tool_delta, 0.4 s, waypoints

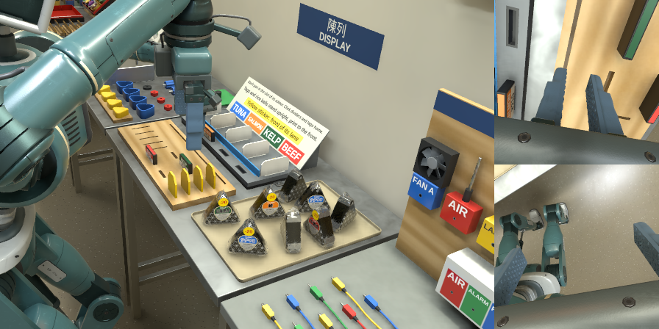R -68 312 652, 0 100 0, 25 0 -97, 110. L -107 632 1249, 0 100 1, -87 1 -49, 22. Base. Camera 725, 3 50 86, 100 -7 0

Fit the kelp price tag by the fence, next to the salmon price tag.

R500500500 L555554519499500500500 B500500500
